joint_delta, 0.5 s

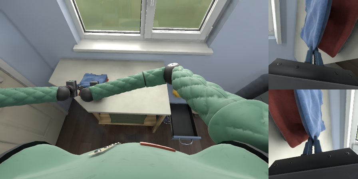R joints 59 1 -104 96 11 -93 16, 622 270 905, 74 -2 -68, 68 -2 74, 8. L joints 66 73 -114 120 -6 -44 9, 627 425 904, 73 -3 -68, -68 3 -73, 6. Torso joints 893. Base. Head 0 57. Camera 132 8 1637, 53 -1 -85, 0 -100 0

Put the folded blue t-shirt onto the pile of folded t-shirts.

R475482441487410472555497 L415493506486293462648498 T501 B500500500 E500500
